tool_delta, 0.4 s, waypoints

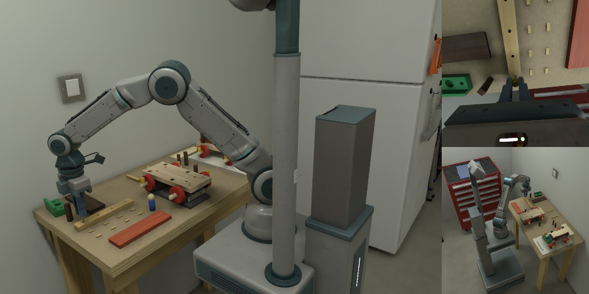R -448 519 896, 0 100 0, 74 0 -67, 12. Base. Camera 575, -2 35 94, 100 5 0

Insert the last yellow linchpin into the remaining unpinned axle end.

R544527446500500500488
